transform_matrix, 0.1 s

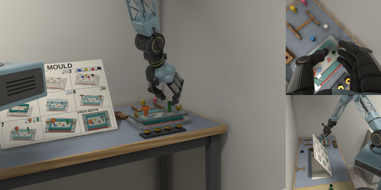R 838 -186 904, 55 -4 -83, 0 -100 5, 28, tips 0 -27 176, 30 24 178, 0 24 178, -30 24 178. Camera -428 -617 1198, 90 39 -21, 39 -92 -5
matrix: 0.835 -0.004 0.550 0.838 0.022 -0.999 -0.040 -0.186 0.550 0.046 -0.834 0.904; gripper: 0.028; thumb: 0.000 -0.027 0.176; index: 0.030 0.024 0.178; middle: 0.000 0.024 0.178; ring: -0.030 0.024 0.178

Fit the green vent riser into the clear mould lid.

matrix: 0.888 0.002 0.460 0.838 0.023 -0.999 -0.041 -0.186 0.460 0.047 -0.887 0.905; gripper: 0.019; thumb: 0.000 -0.023 0.176; index: 0.030 0.020 0.178; middle: 0.000 0.019 0.178; ring: -0.030 0.020 0.178
